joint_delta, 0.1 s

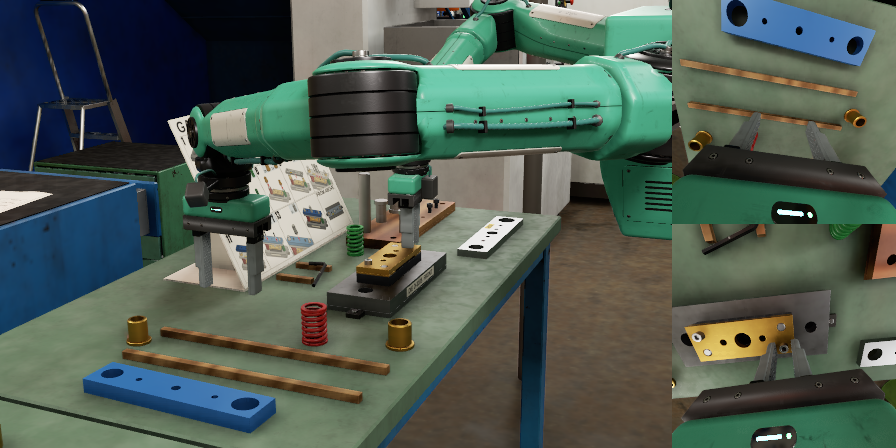R joints 102 24 -115 111 -88 68 -99, 498 -58 74, 1 -1 -100, 7 -100 2, 21. L joints 99 59 -107 99 -87 80 -51, 596 371 121, 1 0 -100, 100 0 1, 68. Torso joints 652. Base. Camera -46 1349 513, 42 -87 -26, -90 -43 -3

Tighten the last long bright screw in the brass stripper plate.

R496504504500498500209500 L501500500500501501500500
